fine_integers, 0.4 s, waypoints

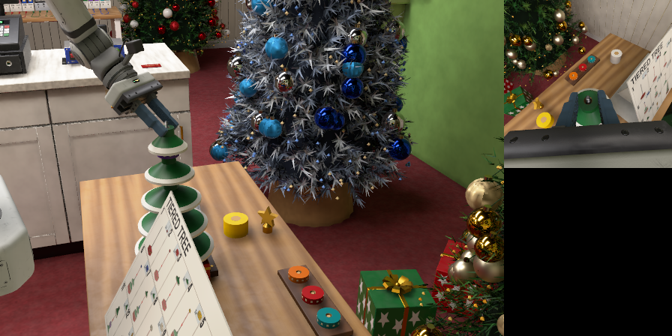R 470 15 1071, 40 -65 -64, -86 -51 -1, 29. Camera 83 -911 1429, 49 77 -41, 84 -54 0
47026,1460,107098,21964,-12487,10260,2860

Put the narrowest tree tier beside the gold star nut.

46946,1420,111791,21971,-12491,10266,0
